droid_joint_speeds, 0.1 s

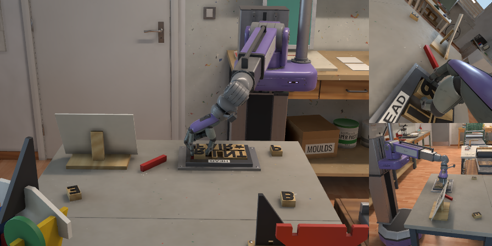R joints 15 81 119 -39 -72 82, 644 -265 41, 0 -3 -100, 4 -100 3, 33, tips 15 23 122, 24 70 123, 7 70 123, -8 29 64, -17 31 57. Torso joints 710. Base. Camera 2102 -224 673, -94 -6 -34, -6 100 0

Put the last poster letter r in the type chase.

[0.00, -0.01, 0.001, 0.00, 0.01, 0.01, 0.81, 0.000, 0.000, 0.000, 0.000, 0.000, 0.000, 0.000, 0.000, 0.000, 0.000, 0.000, 0.000, 0.000, 0.000, 0.000, 0.000, 0.000, 0.000, 0.00]
